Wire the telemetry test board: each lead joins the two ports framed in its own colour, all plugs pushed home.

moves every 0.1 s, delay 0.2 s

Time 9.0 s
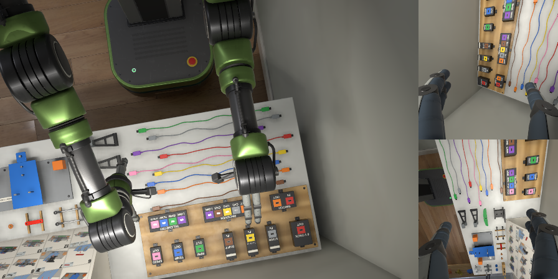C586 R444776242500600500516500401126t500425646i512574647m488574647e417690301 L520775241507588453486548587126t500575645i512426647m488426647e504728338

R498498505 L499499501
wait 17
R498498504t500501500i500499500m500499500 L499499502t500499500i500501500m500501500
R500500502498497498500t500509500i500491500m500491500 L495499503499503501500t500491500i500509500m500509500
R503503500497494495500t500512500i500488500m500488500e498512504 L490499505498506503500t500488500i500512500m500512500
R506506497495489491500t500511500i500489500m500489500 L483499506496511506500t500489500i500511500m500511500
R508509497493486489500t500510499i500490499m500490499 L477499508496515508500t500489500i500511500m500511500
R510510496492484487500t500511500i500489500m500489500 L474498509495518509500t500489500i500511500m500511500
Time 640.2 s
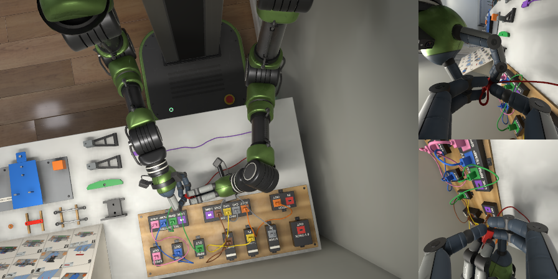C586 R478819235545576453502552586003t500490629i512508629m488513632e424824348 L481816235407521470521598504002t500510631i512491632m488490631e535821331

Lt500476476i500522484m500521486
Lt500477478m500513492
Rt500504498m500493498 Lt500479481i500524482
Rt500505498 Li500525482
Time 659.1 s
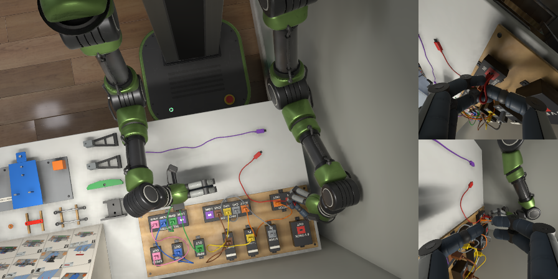C586 R499819244594527519525404513014t500484629i512515630m488515631e434821313 L558835231445583507551540424000t500503627i512488635m488502626e552813316

hold
hold
hold
hold
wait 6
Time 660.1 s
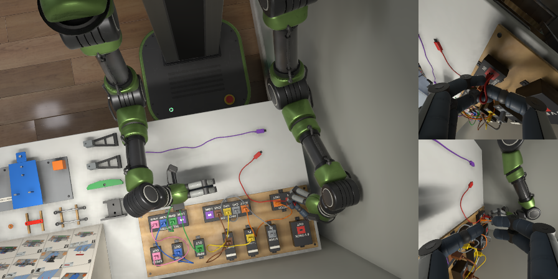C586 R499819244594527519525404513014t500484629i512515630m488515631e434821313 L558835231445583507551540424000t500503627i512488635m488502626e552813316

hold
hold
hold
hold
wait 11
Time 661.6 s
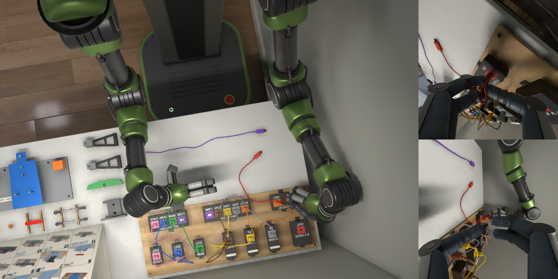C586 R499819244594527519525404513014t500484629i512515630m488515631e434821313 L558835231445583507551540424000t500503627i512488635m488502626e552813316

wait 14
R497499500496499502500t500497500i500503500m500503500 L499498501
R493498500492498503500 L499495501
R489496498487496506500m500503500 L498488501
R485496498483495508500 L496481502
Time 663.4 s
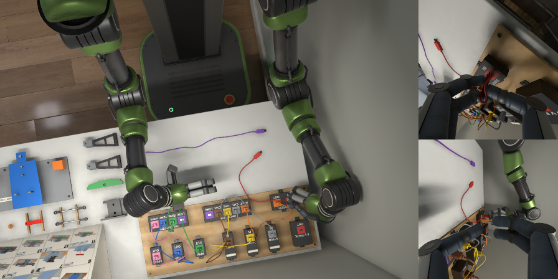C586 R499819244594528519526405515016t500483629i512516630m488516631e434821313 L558835231445583507551540424000t500503627i512488635m488502626e552813316

R483495497480494509500 L492474503500500501500
R482495497479494509500 L486471503501498503500
R483495497479494509500 L472473504502495507500
R483495497479494510500 L458479504504492511500
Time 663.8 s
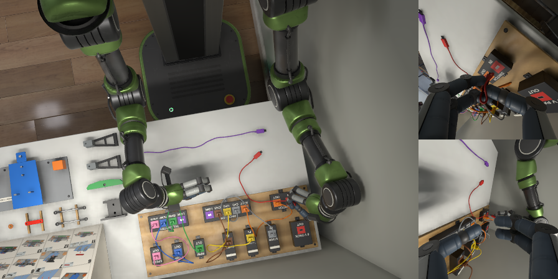C586 R494818243590540518532412535020t500481629i512518630m488518631e434821313 L557828231445583507551540424000t500503627i512488635m488502626e552813314

R483495498479494510500 L446484505505489514500
R482495498479494510500 L440487505506488516500
R482495498479494509500 L438488506506487517500
R482495497479494509500 L437489505506486518500
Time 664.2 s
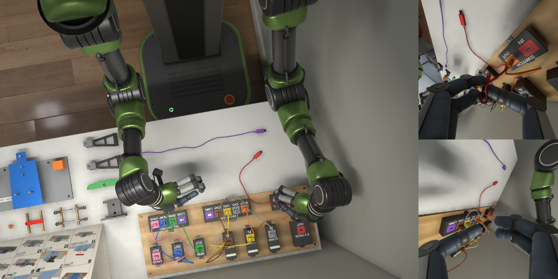C586 R488817241584554513538427557020t500481629i512518630m488518631e433822315 L543821232434575504552549431000t500503627i512488635m488502626e550813314

R483495497479494509500 L437490505507486518500
R483495498478494510500 L437492506507486518500t500489492i500519488m500504498
R483496498478494510500 L436494506506487518500
R483496498479494510500 L436497506506486518500
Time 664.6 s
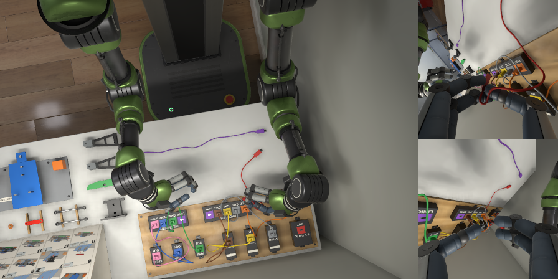C586 R483816240578563505540445574020t500481629i512518630m488518631e432823318 L524818233422563498551563441000t500503627i512488635m488502626e544815318

R483496498479494509500 L436499506506486518500
R483496498479495509500 L437500506506486517500t500487490i500521486m500506497
R483496498479495509500 L442501505506488516500t500489492i500519487m500504498
R483496498479494509500 L451500505505490514500t500487490i500521486m500506497
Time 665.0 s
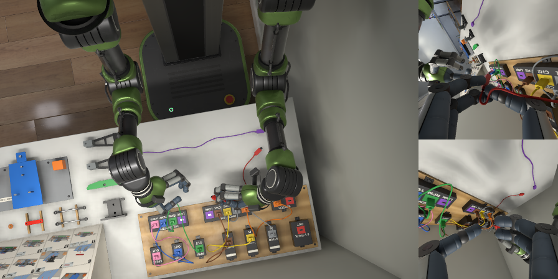C586 R476814238569572492538474589020t500481629i512518630m488518631e431824324 L499816234411543488544578456000t500503627i512488635m488502626e539818324

R483496498479494510500 L467500503503493510500t500485488i500523484m500507496
R483496498478494510500 L483500502
R483496498478494510500 L494499501t500488491i500521487m500504498
R484496498478494509500 Lt500491494i500518489m500502500
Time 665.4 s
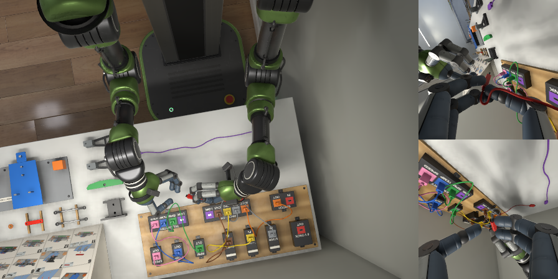C586 R470813237562575478533500594020t500481629i512518630m488518631e429825332 L483816235407531479537586465000t500503627i512488635m488503626e535821330

R488498501479494509500
R493499504479495509500 Lm500502499
R501502509479494509500 Lt500490493
R507503513479494509500
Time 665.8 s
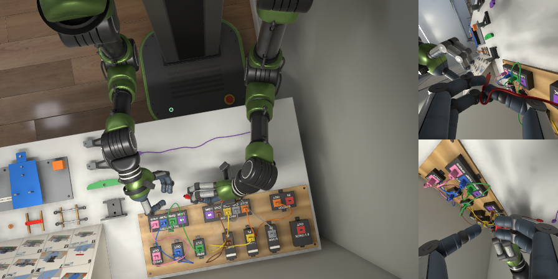C586 R465813236556574463525527593020t500481629i512518630m488518631e428825342 L482816235407530479536587465000t500503627i512488635m488502627e534821331

R510504515479494509500
R512504516479494509500 Lm500503499
R511504515481495508500
R510504513483495507500
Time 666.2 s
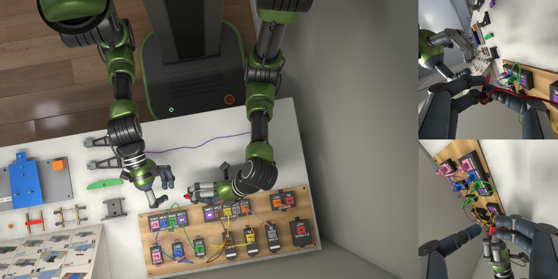C586 R467813239551569449514551585020t500481629i512518630m488518631e424823356 L482816235407530479536587465000t500503627i512488635m488502626e534821331

R506502508489497505500
R503501505
hold
hold
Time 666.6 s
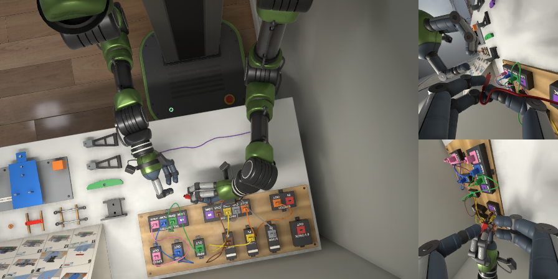C586 R469815243549563440506566575020t500481629i512518630m488518631e419820367 L482816235407530479536587465000t500503627i512488635m488502626e534821331

hold
hold
hold
hold
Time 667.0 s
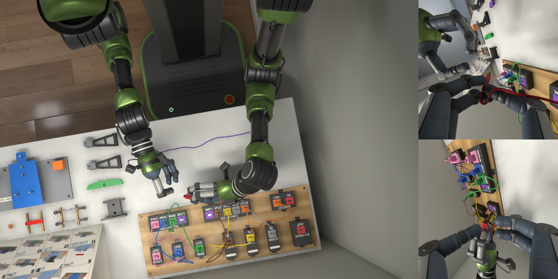C586 R469815243549563440505567574020t500481629i512518630m488518631e419820368 L482816235407530479536587465000t500503627i512488635m488502626e534821331

hold
hold
hold
hold
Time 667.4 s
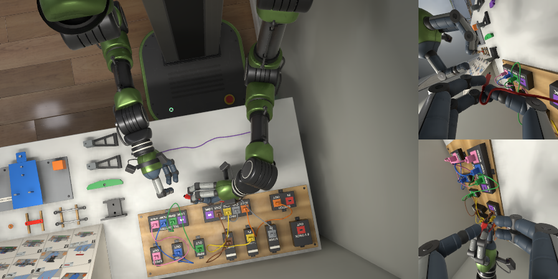C586 R469815243549563440505567574020t500481629i512518630m488518631e419820368 L482816235407530479536587465000t500503627i512488635m488502626e534821331

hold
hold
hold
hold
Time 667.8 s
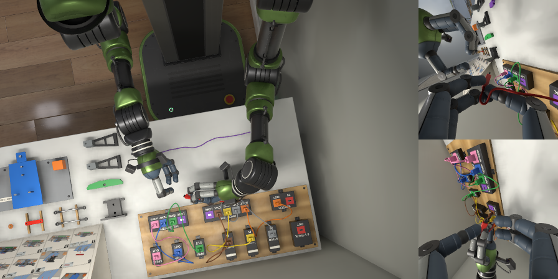C586 R469815243549563440505567574020t500481629i512518630m488518631e419820368 L482816235407530479536587465000t500503627i512488635m488502626e534821331

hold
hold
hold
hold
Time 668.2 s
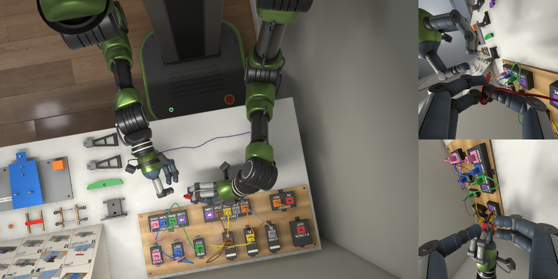C586 R469815243549563440505567574020t500481629i512518630m488518631e419820368 L482816235407530479536587465000t500503627i512488635m488502626e534821331

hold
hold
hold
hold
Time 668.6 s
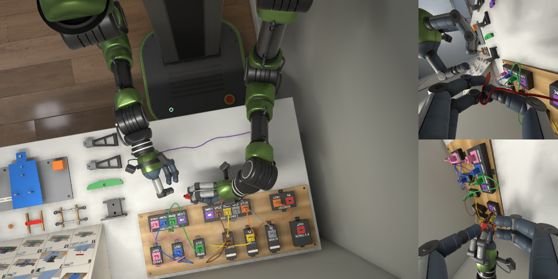C586 R469815243549563440505567574020t500481629i512518630m488518631e419820368 L482816235407530479536587465000t500503627i512488635m488502626e534821331

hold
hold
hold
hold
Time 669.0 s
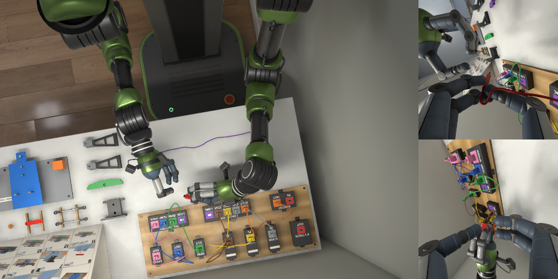C586 R469815243549563440505567574020t500481629i512518630m488518631e419820368 L482816235407530479536587465000t500503627i512488635m488502626e534821331

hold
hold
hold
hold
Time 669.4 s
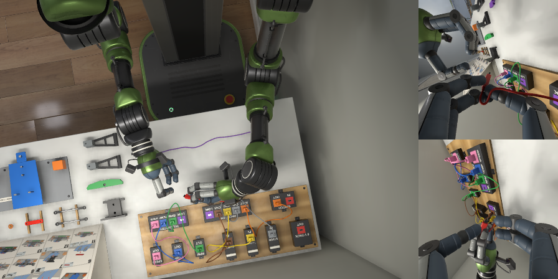C586 R469815243549563440505567574020t500481629i512518630m488518631e419820368 L482816235407530479536587465000t500503627i512488635m488502626e534821331

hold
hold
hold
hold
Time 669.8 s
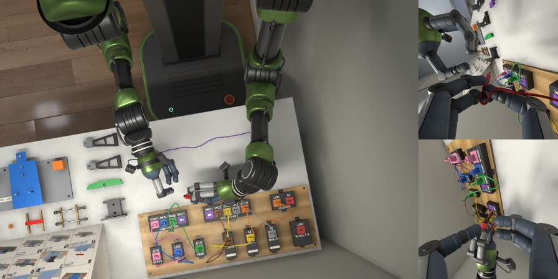C586 R469815243549563440505567574020t500481629i512518630m488518631e419820368 L482816235407530479536587465000t500503627i512488635m488502626e534821331

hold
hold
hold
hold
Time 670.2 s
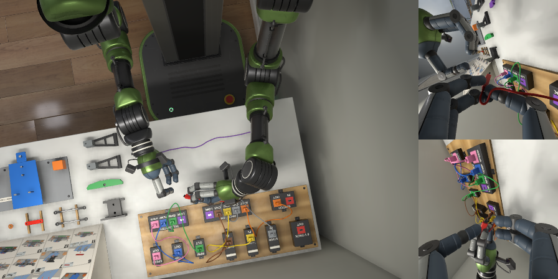C586 R469815243549563440505567574020t500481629i512518630m488518631e419820368 L482816235407530479536587465000t500503627i512488635m488502626e534821331

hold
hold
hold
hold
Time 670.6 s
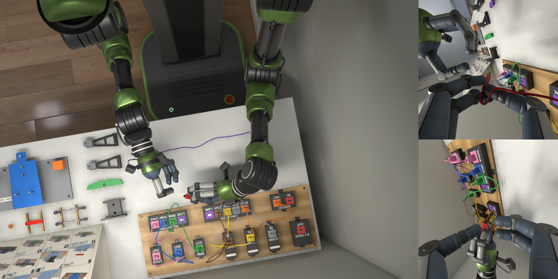C586 R469815243549563440505567574020t500481629i512518630m488518631e419820368 L482816235407530479536587465000t500503627i512488635m488502626e534821331

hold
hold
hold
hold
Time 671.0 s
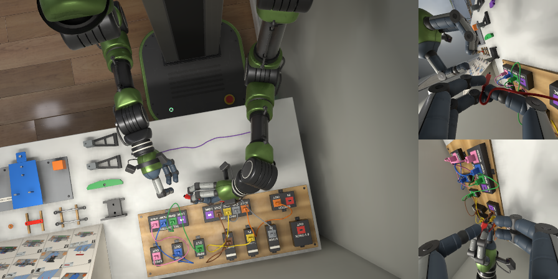C586 R469815243549563440505567574020t500481629i512518630m488518631e419820368 L482816235407530479536587465000t500503627i512488635m488502626e534821331

R506501496
R512503490
R518505485500500501500
R521506483 L500500501
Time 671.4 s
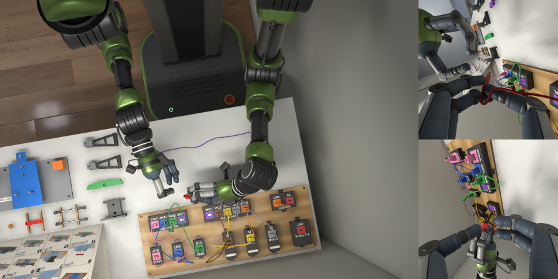C586 R470815242549563440505567574020t500481629i512518630m488518631e419820367 L482816235407530479536587465000t500503627i512488635m488502626e534821331

R520507484501500502500
R516509486
R510508490
R506505494
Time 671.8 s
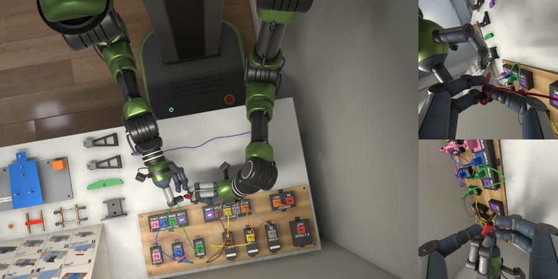C586 R477817237548564440504566575020t500481629i512518630m488518631e420822359 L482816235407530479536587465000t500503627i512488635m488502626e534821331

hold
hold
hold
R500500501t500504500i500496500m500496500
